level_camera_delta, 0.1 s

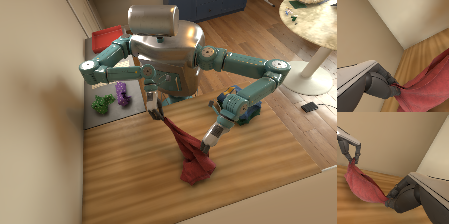R -111 665 405, 30 91 -30, -29 -21 -93, 0, tips 16 39 124, 22 51 126, 5 44 124. L 76 669 243, -22 96 -16, 56 27 78, 0, tips 16 -39 125, 22 -52 126, 4 -46 125. Base. Camera 818, -10 83 55, 99 12 0

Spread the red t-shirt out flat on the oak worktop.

R500495499500500500500t504537478i496473485m501490493 L499497497501500500500t505458475i496529484m502513491 B500500500
